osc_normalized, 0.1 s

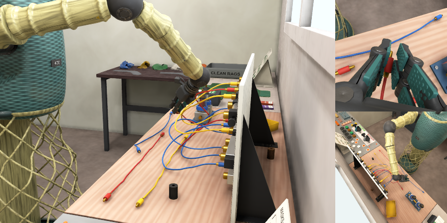R 587 335 117, -58 38 -72, 55 84 0, 13. Camera 1089 -1113 527, -34 90 -27, 94 35 0

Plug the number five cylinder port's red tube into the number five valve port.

[0.005, 0.003, 0.058, -0.001, -0.001, -0.117, 1.00]
